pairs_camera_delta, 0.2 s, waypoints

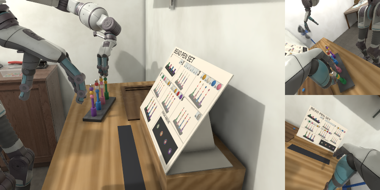R -225 -2 536, 0 93 36, 100 0 -1, 119, tips 21 -14 152, 30 130 154, 6 130 155. L -204 -127 1164, -1 92 38, 10 -38 92, 21, tips 21 -37 153, 34 -78 155, 9 -79 154. Base. Camera 482, -1 -93 -37

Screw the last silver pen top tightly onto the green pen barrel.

R: position x=+1 y=+0 z=+0 rotation rx=+0.1 ry=+0.0 rz=-0.2 thumb thumb_x=+0 thumb_y=+0 thumb_z=+0 index index_x=+0 index_y=+0 index_z=+0 | L: position x=+0 y=-1 z=-3 rotation rx=-1.0 ry=-11.4 rz=-5.2 grip=+1 thumb thumb_x=+0 thumb_y=+0 thumb_z=+0 index index_x=+0 index_y=-1 index_z=-1 middle middle_x=+0 middle_y=+0 middle_z=+0 | base forward=+0 left=+1 turn_left=+0.0
